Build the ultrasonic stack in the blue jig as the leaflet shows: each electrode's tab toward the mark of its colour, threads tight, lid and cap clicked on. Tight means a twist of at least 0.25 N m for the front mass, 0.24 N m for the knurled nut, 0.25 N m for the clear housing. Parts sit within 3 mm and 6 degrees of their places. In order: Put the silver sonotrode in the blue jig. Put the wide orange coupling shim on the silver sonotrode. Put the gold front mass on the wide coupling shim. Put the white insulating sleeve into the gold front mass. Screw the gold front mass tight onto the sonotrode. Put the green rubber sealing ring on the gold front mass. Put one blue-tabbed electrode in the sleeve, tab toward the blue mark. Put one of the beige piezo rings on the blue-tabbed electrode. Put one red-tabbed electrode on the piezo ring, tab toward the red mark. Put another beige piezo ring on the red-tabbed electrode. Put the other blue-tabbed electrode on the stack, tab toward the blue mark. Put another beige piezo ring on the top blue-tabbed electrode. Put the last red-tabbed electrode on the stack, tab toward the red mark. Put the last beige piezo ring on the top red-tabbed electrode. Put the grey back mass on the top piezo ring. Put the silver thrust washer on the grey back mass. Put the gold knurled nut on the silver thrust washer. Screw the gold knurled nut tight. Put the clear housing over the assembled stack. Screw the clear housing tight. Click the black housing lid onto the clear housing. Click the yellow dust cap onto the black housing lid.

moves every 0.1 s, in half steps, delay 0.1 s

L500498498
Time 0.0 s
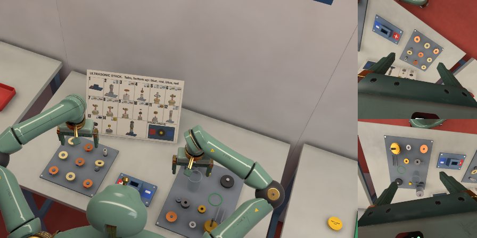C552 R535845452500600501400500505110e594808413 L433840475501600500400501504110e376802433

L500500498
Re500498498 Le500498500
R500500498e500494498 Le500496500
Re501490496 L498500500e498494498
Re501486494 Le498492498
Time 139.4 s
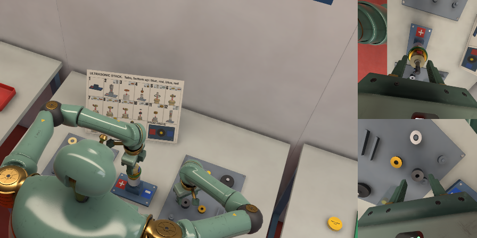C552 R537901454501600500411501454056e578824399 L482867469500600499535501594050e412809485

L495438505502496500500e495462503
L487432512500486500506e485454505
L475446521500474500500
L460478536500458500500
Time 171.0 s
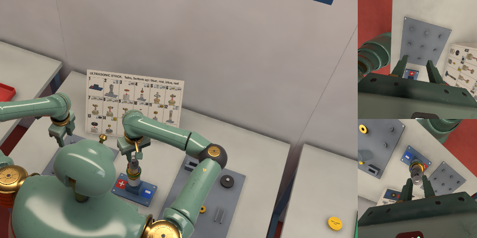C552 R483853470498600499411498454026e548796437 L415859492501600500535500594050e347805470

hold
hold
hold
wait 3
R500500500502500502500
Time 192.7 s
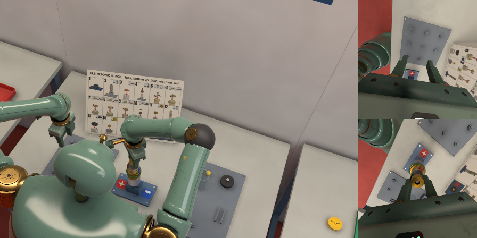C552 R483858470500600500454500589031e534766435 L415859492501600500535500594050e347805470

hold
R500500498500500500514
R500500498500500500509
hold
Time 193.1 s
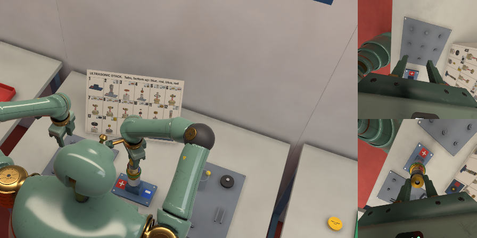C552 R483858470501600501454500589045e534766435 L415859492501600500535500594050e347805470

hold
R500500500500484500500
R500500500500444500500
R500498500500408500500
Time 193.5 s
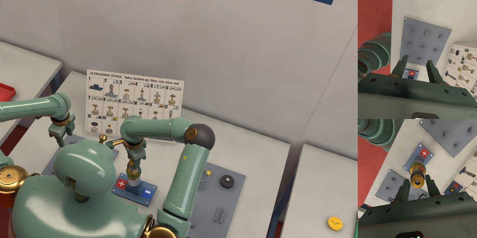C552 R483858470501600500446500584040e534766435 L415859492501600500535500594050e346805470

R500498500500394500500
R500500500500392502500
R500500498500392502500
R500500498500392500500
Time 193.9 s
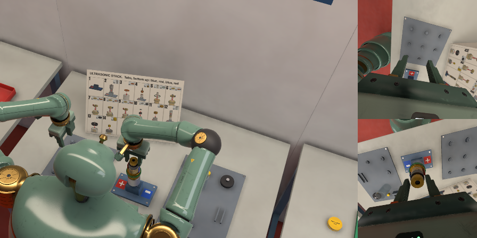C552 R483858470500600500403500524040e540774436 L415859492501600500535500594050e346805470

R500498500502392500500
R498498500502392500500
R500500498500392500500
R500500498500392500500
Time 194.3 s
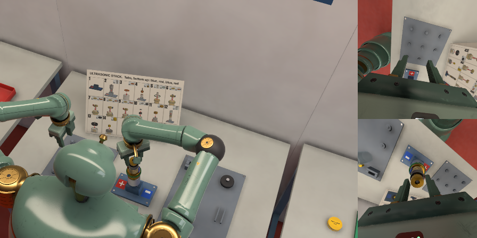C552 R483858470500600501414501448040e544783437 L415859492501600500535500594050e346805470

R500500500500392500500
R500500500500392500500
R500500500502392500500
R500500500502392500500
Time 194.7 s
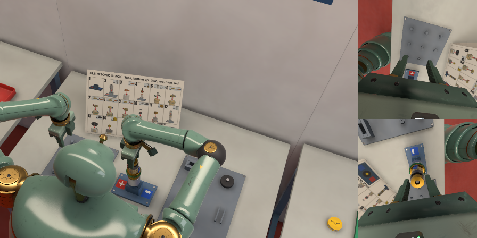C552 R483858470501600500476500403040e546791438 L415859492501600500535500594050e346805470

R500500498500392500500
R498500498500392500500
R498500498500392500500
R500500500502392500500
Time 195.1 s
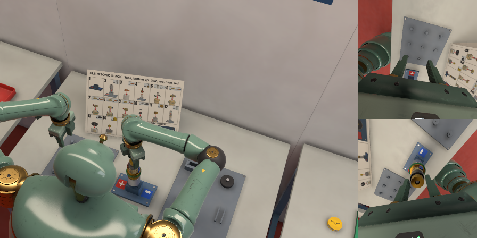C552 R483858470501600500551500414040e547799438 L415859492501600500535500594050e346805470

R500498500502392500500
R500498498500390500500
R500500498500390500500
R500500500500392500500
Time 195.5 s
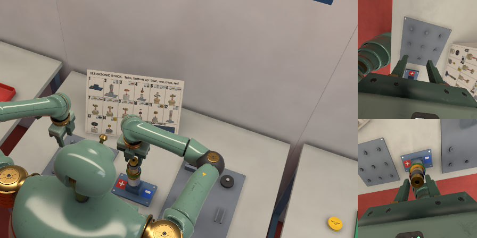C552 R483858470501600500597499476040e547806438 L415859492501600500535500594050e346805470

R500500500502392500500e495544497
R500500500502392500500
R498500498500392500500
R500498498500392500500
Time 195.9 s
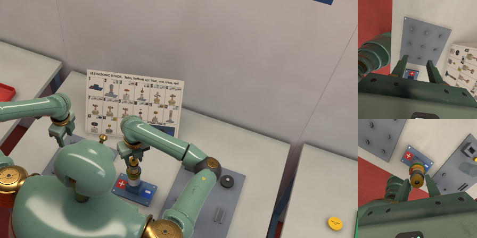C552 R483858470501600500586499551040e546815437 L415859492501600500535500594050e346805470

R500500500500392500500e489542496
R500500500500408500500
R500500500500448500500
R500498500500500500486
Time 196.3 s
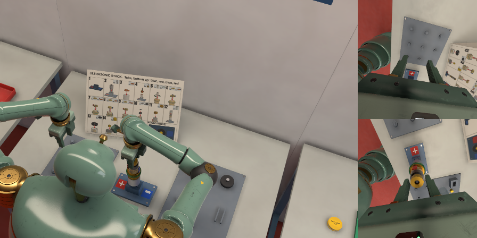C552 R483858470501600500533500594040e544822436 L415859492501600500535500594050e346806470

R498500498500556500500
R500500498500592500500
R500500498500608500500e512466502
R500500500500610500500
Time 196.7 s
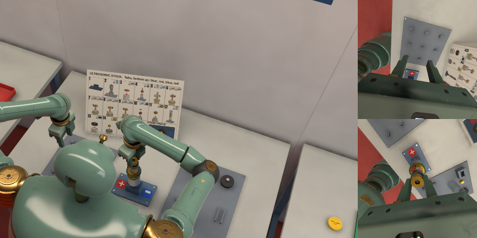C552 R483858470500600500569499572031e545819437 L415859492501600500535500594050e346805470

R500500500500608500494
R500500498500608500500
R500500498498608498500
R500500500498608500500e502466502
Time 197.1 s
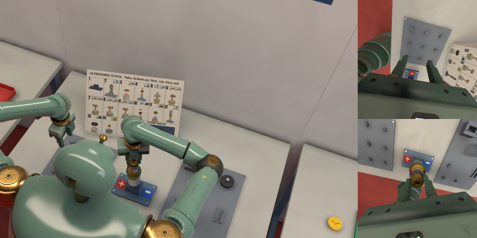C552 R483858470500600501600500502031e547811437 L415859492501600500535500594050e346805470

R500500500500608500500
R500500498500608500500
R500500498500610498500
R500500500498610498500
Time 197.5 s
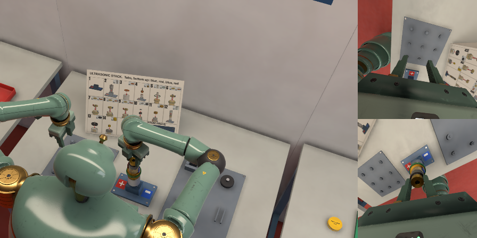C552 R483858470500600501572500431031e548803438 L415859492501600500535500594050e347805470

R500500500498608500500
R500500498498608500500
R500500498500608500500e496468499
R500500498498608500500
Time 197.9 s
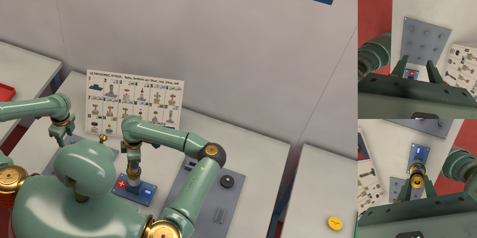C552 R483858470500600501502501400031e547795438 L415859492501600500535500594050e347805470

R500500498498608500500
R500500498498608500500
R500500500500608500500
R500500500500608500500
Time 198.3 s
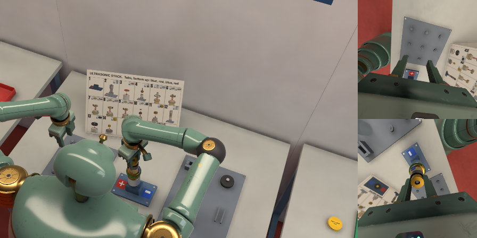C552 R483858470500600500431501427031e545787438 L415859492501600500535500594050e347805470

R500500498500610500500
R500500498498610500500
R500498500498608500500
R500498500500608500500
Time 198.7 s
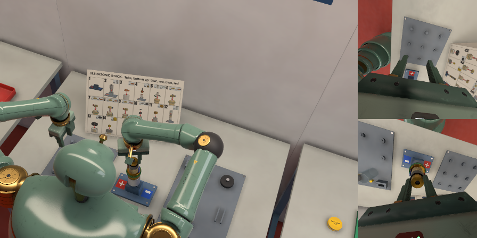C552 R483858470500600500400500498030e542779437 L415859492501600500535500594050e347805470

R500498498500608498500
R500498498500608498500
R500500498500608498500
R500500500500592500500
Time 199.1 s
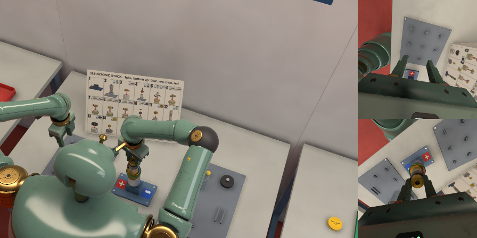C552 R483858470500600501427500569030e537770436 L415859492501600500535500594050e347805470

R500498500500552500500
hold
R500498498500502500500
hold
